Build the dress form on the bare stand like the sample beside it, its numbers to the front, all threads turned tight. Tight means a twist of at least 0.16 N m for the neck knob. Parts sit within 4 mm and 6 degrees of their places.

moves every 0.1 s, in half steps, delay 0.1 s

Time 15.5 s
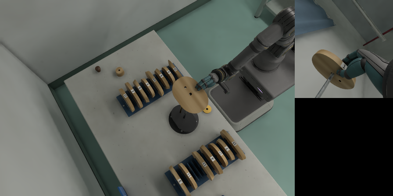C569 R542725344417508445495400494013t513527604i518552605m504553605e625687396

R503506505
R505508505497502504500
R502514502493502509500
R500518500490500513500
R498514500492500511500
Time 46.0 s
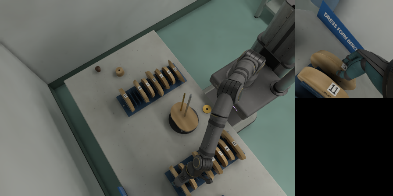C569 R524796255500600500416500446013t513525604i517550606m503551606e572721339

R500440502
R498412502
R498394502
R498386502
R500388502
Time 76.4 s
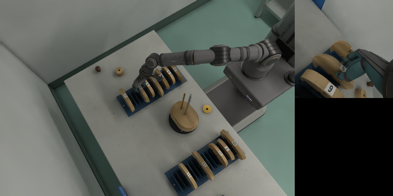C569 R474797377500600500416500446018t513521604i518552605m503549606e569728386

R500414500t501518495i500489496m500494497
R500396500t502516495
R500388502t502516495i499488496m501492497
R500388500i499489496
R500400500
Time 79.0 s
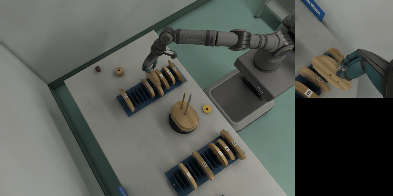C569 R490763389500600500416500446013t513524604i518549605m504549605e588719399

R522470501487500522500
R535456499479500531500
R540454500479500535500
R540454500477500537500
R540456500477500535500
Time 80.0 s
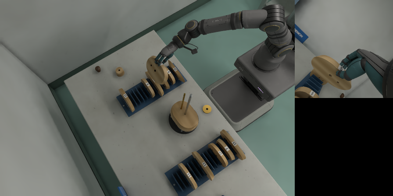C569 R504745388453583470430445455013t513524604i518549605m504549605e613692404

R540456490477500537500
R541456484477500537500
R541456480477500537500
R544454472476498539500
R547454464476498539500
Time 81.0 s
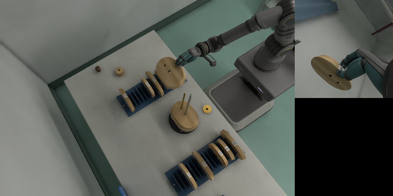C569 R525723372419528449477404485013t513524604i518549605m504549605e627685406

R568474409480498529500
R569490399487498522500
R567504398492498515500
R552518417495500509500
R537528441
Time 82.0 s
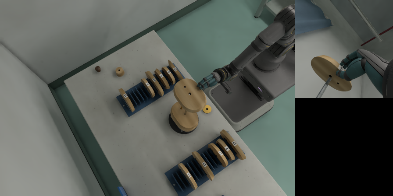C569 R544722345416504446497400498013t514524604i518549605m504549605e626686397

hold
hold
R497500504
hold
hold
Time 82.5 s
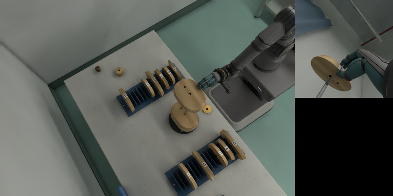C569 R544722345416504446497400498013t514524604i518549605m504549605e626686397

hold
R503498505499498508500
R509500507498496514500
R507506507501496510500
R504510503504498501500
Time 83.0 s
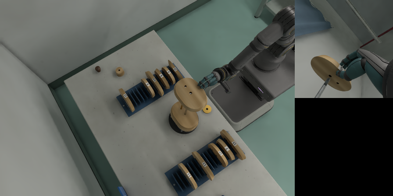C569 R545722346416500445502400498013t514524604i518549605m504549605e625687397

R500508502505500495500
R500506500505500493500
R500504502503500494500
R502504502
R503506505
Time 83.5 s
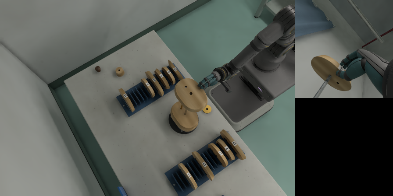C569 R545724346417504445498400495013t514524604i518549605m504549605e625687398

R506506503497500504500
R502514502493500509500
R500520500490500515500
R500516502
hold
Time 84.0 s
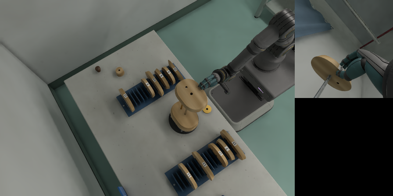C569 R546727346417497445504400499013t514524604i518549605m504549605e622689395

R500500502
hold
hold
R500516500
R500532500502500500500
R500552500
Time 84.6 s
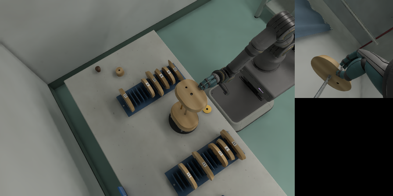C569 R546728347417496445505400500013t514524604i518549605m504549605e619690393

R498558502500502502500
R498552502
R500538500498500502500
R500524500
R500518500
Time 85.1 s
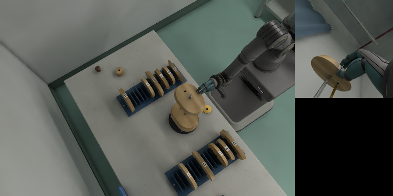C569 R546739346416495445506400499013t514524604i518549605m504549605e612697388

R498516502
R500516502t501516495m500492496
R500512502
R500506500
hold
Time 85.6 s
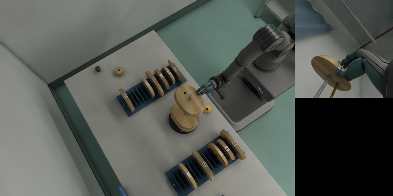C569 R546743347417495445506400500013t514524604i518549605m504549605e609700386

hold
Rt500508498i500495498m500496498
R498500502t501500500i500499500m500499500
Rt500499500i500501500m500501500
Rt500499500i500502500m500502500
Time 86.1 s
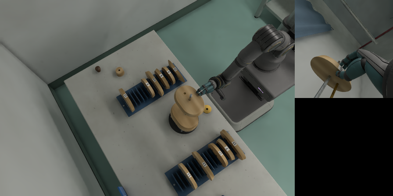C569 R546744346417495445506400500015t514522604i518550605m504549605e609700386

R500500500t500499500i500503500m500503500
Rt500498500i500503500m500503500
Rt500496500i500504500m500504500
hold
Rt500497499
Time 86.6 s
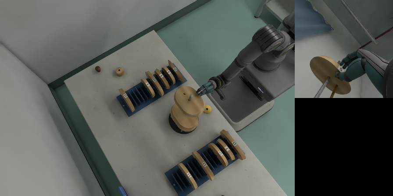C569 R546744346417495445506400500023t514518604i518554605m504554605e609700386

hold
R498502500
R498506500t500501500
R498520500503500496500
R498544500506500489500t500502500
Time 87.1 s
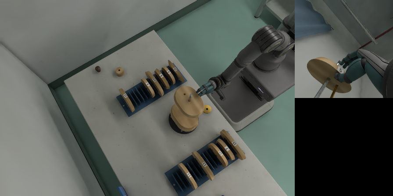C569 R546744346417495445506400500027t514516604i518555605m504555605e608700386

R496570499510502483500
R494588499511502477500t500502500i500502500m500503500
R492598497514502476500
R492602497514502474500t500502501
R494602497514502474500t499503501
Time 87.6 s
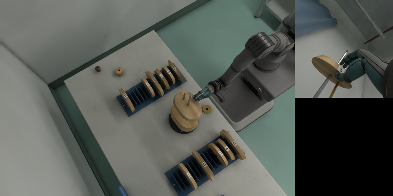C569 R545763346417512446491401492027t514518604i518557605m504557605e603707383

R494602497514500472500
R494596497514500474500
R496590497514500476500i500501500
R509568507511502481500
R525534520
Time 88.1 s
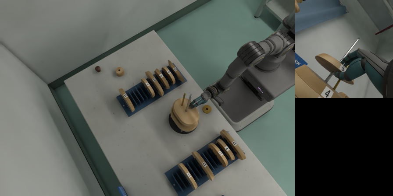C569 R544786345421534449472406481025t513520605i518558605m504558605e598717380

R522500544508500489500
R496474570513500482500
R469460593518500470500
R455454605521500465500
R449456606521500463500
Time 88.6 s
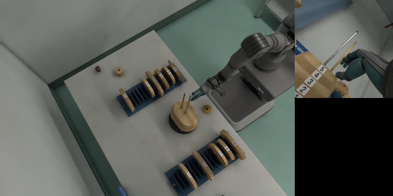C569 R543784359427550454458414472025t513521605i518558605m504558605e600709385

R443462601523500463500
R441470591523500463500
R438476578524500461500
R436482568526502461500
R435488559526502461500
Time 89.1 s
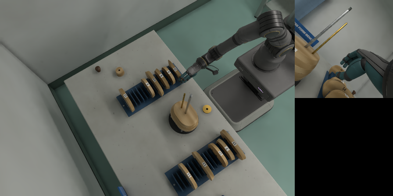C569 R531778380447577465435436458025t513521605i518558605m504558605e611694399

R434492555525500463500e497500508
R432494553525500463500
R431500547525500463500
R431508545523502463500
R432532537523502463500
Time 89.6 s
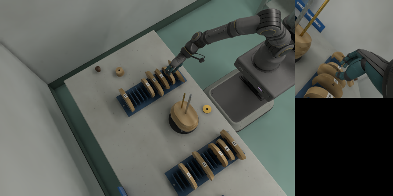C569 R516777393472594482421467449025t513521605i518558605m504558605e610694401

R434564525521502467500
R446584510516500476500
R465584503510500485500
R484572500
R494562499
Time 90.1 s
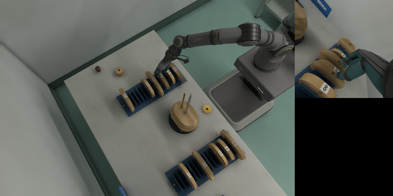C569 R505792398492600495416491446025t513521605i518558605m504558605e595709398

R498546498
hold
hold
hold
hold
hold
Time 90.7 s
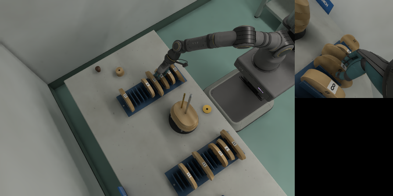C569 R505800397492600495416491446025t513521605i518558605m504558605e592713398

hold
R500500500
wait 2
R500502498t500506500i500496500m500495500
hold
Rt500506500i500496500m500495500
R500502500t500505500i500496500m500494500
Rt500500499i500496500m500499499
Rt500502499i499500500m500498499
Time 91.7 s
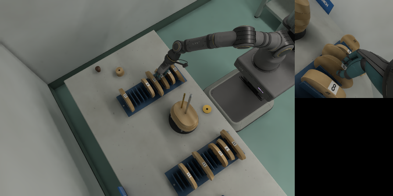C569 R505800397492600495416491446016t513525605i518554605m504553606e592713398

Rt501509497i499497499m500497498
Rt501517495i499493497m500495498
R500496500t502520493i500490496m500493497
R500488500t502518494
R500462500i500490497
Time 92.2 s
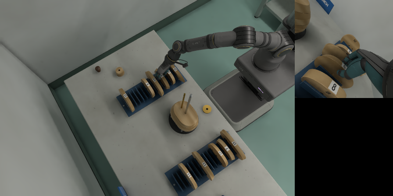C569 R505800397492600495416491446013t513527604i518553605m503553605e592714398

R500430500
R500398500
R500378500
R500370500500500502500
R502372498497500504500
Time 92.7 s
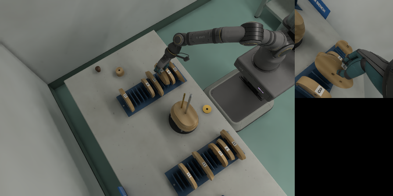C569 R505781397492600495416491446013t513527604i518553605m503553605e597707397

R511386495490500515500
R519404495482500526500
R525424492477500535500
R527436492477500537500
R527444492477500537500
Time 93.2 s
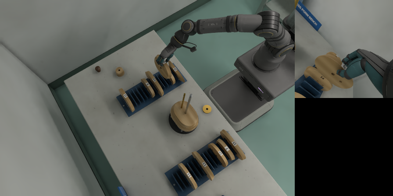C569 R508758395475596484420471448013t513527604i518553605m503553605e608695400

R525446492477500537500
R526448490477500537500
R526448488477500537500
R526448486475500537500t500517494
R527446480475500537500
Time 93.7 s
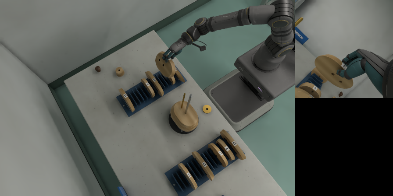C569 R513745393449580468433440457013t513527604i518553605m503553605e620688406

R528448474477500537500
R531448468476500539500
R532452462476500539500
R533452454476500539500
R534452446477500537500
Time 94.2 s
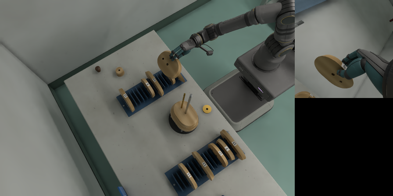C569 R520732385428553455455415471013t513527604i518553605m503553605e626685407

R537452437477498537500
R540454429475498537500
R544458419477498537500
R549464410477500535500
R555474399482500530500
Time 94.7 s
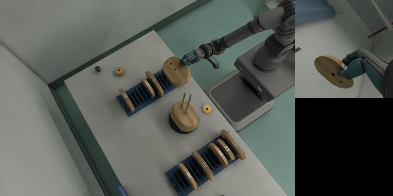C569 R529721369418521448482402489013t512527604i518553605m503553605e628685405

R560488391485500522500
R560504393490500515500
R549518414495500509500
R535528440
R516522470
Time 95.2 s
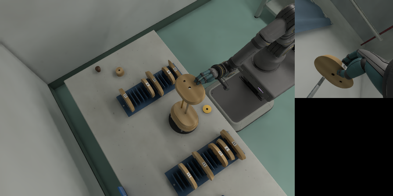C569 R541720347415504447497400498013t512527604i518553605m503553605e627686398

hold
hold
hold
hold
hold
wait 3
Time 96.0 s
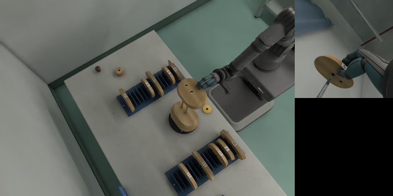C569 R543722344416504447497400498013t512527604i518553605m503553605e626687396

R496510499495498505500
R494520499494498511500
R492522499497498508500
R496514499500500500500
R502506502503500496500
R504504503
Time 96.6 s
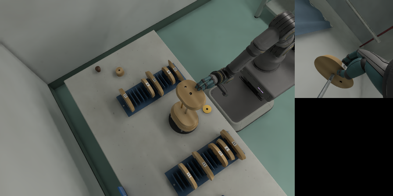C569 R542725344416500446501400500013t512527604i518553605m503553605e622689393

R503506505500500500500
R503506505497500504500
R502512502493500509500
R500516500490500513500
R500516500
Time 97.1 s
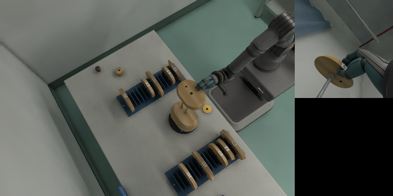C569 R543727345416498446502400501013t512527604i518553605m503553605e621690392

R498508500497500506500
hold
hold
R500514500500500498500
R502530500501502496500
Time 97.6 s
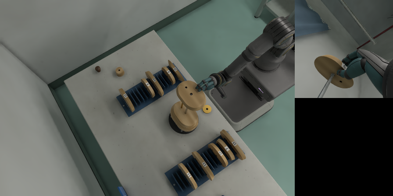C569 R543729345416493446506400504013t512527604i518553605m503553605e617693390

R502550500500502498500
R500558502t502517494i499489496m501494498
R498552502500500502500
R500538502
R500524502
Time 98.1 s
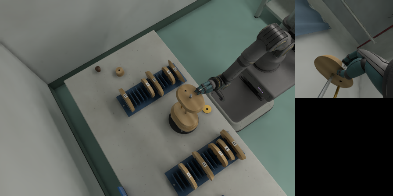C569 R543739345416493447506400503013t513527604i518553605m504553605e611698385

R500518502
R500516500e494512487
R500516500
R500512500
hold
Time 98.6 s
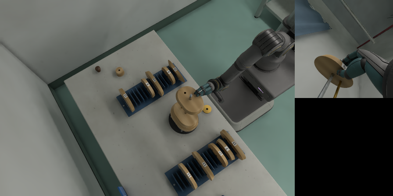C569 R543744344416493446506400503013t513527604i517553605m504553605e609702382

hold
hold
Rt501513496i500492497m500495498
R500500502t500504499i500497499m500498499
R500504502t500499500i500501500m500501500
R500512502t500499500
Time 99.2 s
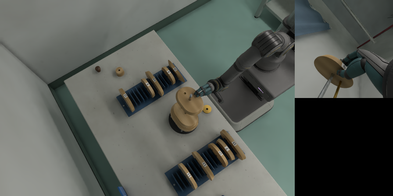C569 R543745344416493447506400503014t513527605i518553605m504553605e608702382

R500532500503500492500t500499500i500502500m500502500
R498554500508500485500t500498500i500503500m500503500
R498576500514500476500t500497500i500504500m500504500
R498590502518500472500t500497500i500502500
R498598502518500470500t500497500
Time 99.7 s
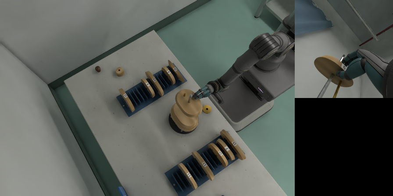C569 R543754344416502446498400499021t512523605i518556605m504557606e606706380

R498598500518500470500
R498598500518500470500
R500594500518498472500
R507576505515498478500i500501501
R517550510510500483500
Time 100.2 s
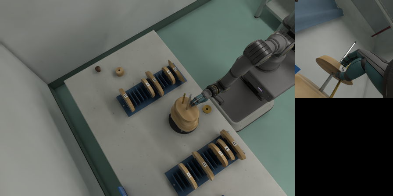C569 R543777344419529448476404485025t512520605i518557605m504558606e602713378

R535522509508500487500i500501500
R549500497508500487500
R564482465513500480500
R572474433518500470500
R577470414521500465500
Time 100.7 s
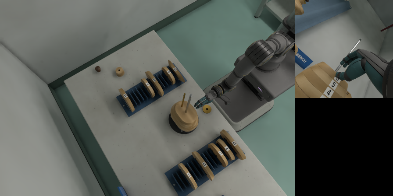C569 R551783344424543451464410477026t512520605i518558605m504558606e605709377

R575472412523500463500
R567476415523500463500m499500500
R558480417523500463500
R549484422523500463500
R543488425523500463500
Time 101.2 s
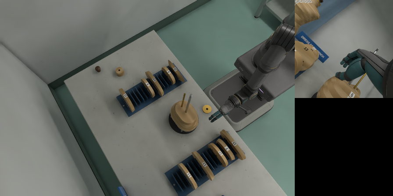C569 R568778325440570462441429463026t512520605i518558605m503558606e624692383

R538492429523498463500
R534494430523498463500
R530496432523500463500
R528498431523500463500
R528510433521500463500
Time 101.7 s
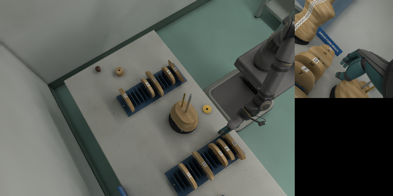C569 R578777308463590477424457452026t512520605i518558605m503558606e631689385

R527528435521498463500
R521560449519498466500
R513588464516500474500
R505592480510500483500
R501582492
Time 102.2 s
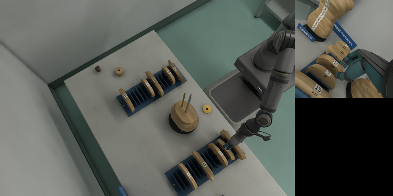C569 R584787295489599493417487447026t512520605i518558605m503558606e626696376

R500564498
R500552502
R500532502
R498514502
hold
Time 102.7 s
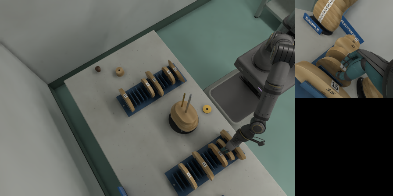C569 R585802294492600495416491446026t512520605i518558605m503558606e623703368

hold
hold
R498500502t500506500i500496500m500494500
R498504502
Rt500506500i500496500m500494500
Rt500506500i500495500m500494500
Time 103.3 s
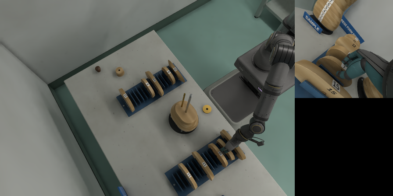C569 R585803294492600495416491446018t512524605i518555605m503554606e623704368

R500500502t500501499m500499499
Ri500497500
Rt501509497i500497499m501496498
Rt502516495i500494497m501494498
R498498502t502521493i499490496m501492497
R498490502t502519494m500492497
